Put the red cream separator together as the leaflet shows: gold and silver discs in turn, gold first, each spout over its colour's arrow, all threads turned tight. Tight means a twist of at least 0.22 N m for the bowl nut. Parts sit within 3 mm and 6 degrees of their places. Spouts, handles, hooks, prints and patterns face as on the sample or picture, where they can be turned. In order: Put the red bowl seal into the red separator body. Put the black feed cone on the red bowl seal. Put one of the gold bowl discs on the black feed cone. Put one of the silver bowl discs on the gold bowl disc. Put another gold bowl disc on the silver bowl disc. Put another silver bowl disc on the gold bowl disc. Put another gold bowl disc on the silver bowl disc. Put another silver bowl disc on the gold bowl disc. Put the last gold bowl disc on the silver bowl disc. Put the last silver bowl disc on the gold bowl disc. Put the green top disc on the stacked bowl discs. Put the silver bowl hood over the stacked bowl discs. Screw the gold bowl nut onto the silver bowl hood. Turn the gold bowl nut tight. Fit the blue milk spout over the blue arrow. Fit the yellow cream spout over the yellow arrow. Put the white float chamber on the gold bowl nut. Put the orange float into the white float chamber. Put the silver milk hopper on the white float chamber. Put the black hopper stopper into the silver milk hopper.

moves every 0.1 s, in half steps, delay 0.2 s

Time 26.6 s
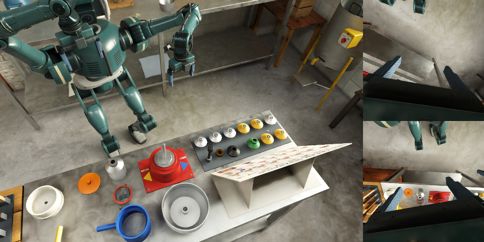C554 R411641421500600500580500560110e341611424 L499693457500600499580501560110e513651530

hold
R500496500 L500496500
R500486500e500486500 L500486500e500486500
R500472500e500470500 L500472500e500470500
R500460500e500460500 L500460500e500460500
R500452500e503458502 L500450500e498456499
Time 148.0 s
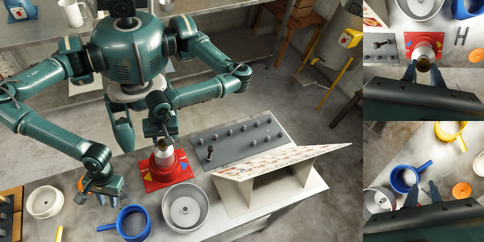C554 R439693309495597475402500518028e377614351 L482678357500600500400500496035e546634395

L503502499500602500500
L504502501502600501500
L504502501503602499500
L504502501503602499500
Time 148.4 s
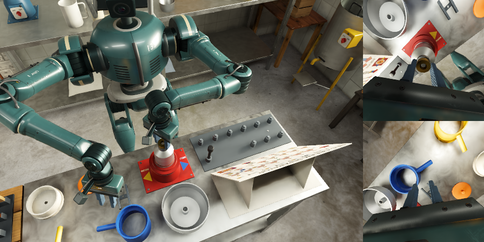C554 R439693309495597475402500518028e377614351 L482678357500600500425500566035e546635395

L506502499503602499500
L506502499503600499500
L506502499503600499500
L506502499503600499500
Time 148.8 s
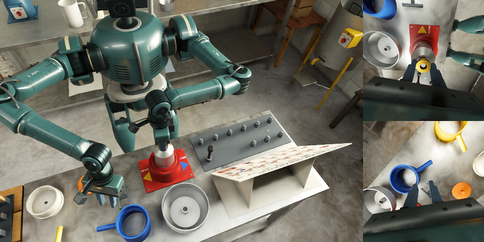C554 R439693309495597475402500518028e377614351 L482678358500600500493500600035e546636395

L505502496503600499500
L505502496501600498500
L505500496501600498500
L505500496501600498500e502490501
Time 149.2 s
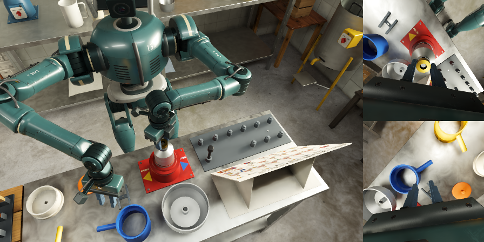C554 R439693309495597475402500518028e377614351 L482678358499600500564501577035e546637395

L505500496501600498500e501478503
Re500502500 L503500495499600497500
L503500495499600497500
L503500495500602500500
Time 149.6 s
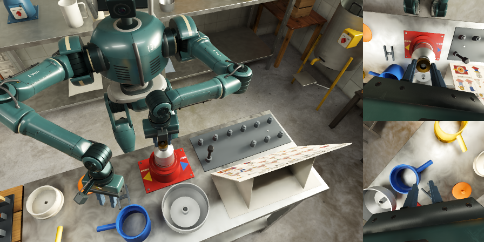C554 R439693309495597475402500518028e377615351 L482678358499600501599501511035e546635395

L503500495500598500500
L502500497500584500500
L501500496500562500500
L501500496500534500500
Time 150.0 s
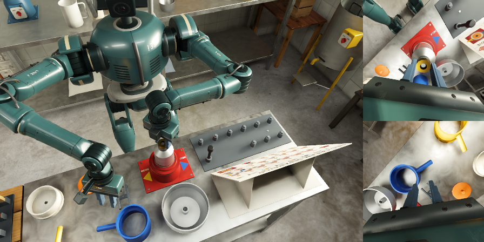C554 R439693309495597475402500518028e377614351 L482678358500600501581500441035e546635395

L501500496500512500500
hold
hold
L501500496500500500510
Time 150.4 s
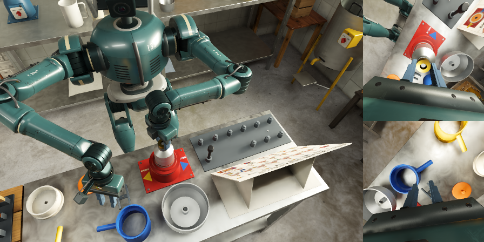C554 R440693309495597475402500518028e377614351 L482678358500600500566500425035e546635395

hold
hold
hold
L499500502500492500500
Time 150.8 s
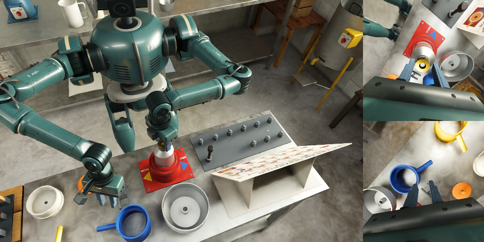C554 R440693309495597475402500518028e377614351 L482678357500600500566500424045e546635395

L499498502500476500500
L499498502500448500500
L499500502498418499500
L500500500498400499500
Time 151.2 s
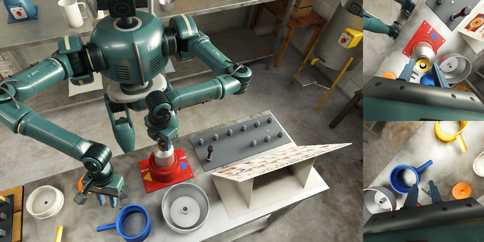C554 R440693309495597475402500518028e377614351 L482678357500600501576500434045e546635395

L500500500498394499500
L500500500500390500500
L500500500499392502500
L500500500498390499500
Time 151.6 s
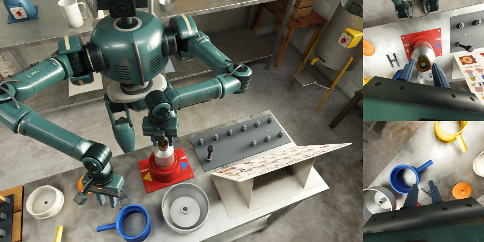C554 R440693309495597475402500518028e377614351 L482678358501600501600499504045e546634395

L500500500498392499500
L500500500498392499500
L500500500498390499500
L500500500498392499500
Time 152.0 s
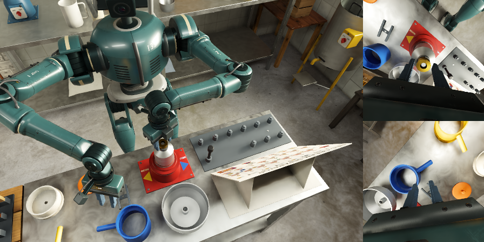C554 R440693309495597475402500518028e377614351 L482678358500600500564500577045e546634395

L500500500499392502500
L500500500499392502500e501486503
L500500500498392499500
L501498498498392499500
